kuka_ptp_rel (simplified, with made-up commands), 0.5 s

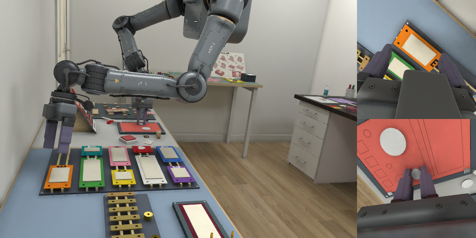R joints 66 28 -122 114 -57 -36 -88, 243 -130 842, 0 0 -100, 98 -18 0, 18. L joints 19 16 -6 80 1 -91 26, 567 390 927, 13 30 -95, 45 -87 -21, 94. Torso joints 637. Base. Camera 475 1273 1276, -27 -92 -27, -96 25 10

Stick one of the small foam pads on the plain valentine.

R: PTP_REL {A1 -0.02, A2 -0.05, A3 0.01, A4 0.02, A5 -0.04, A6 -0.02, A7 0.07}
R: GRIP(33.2)
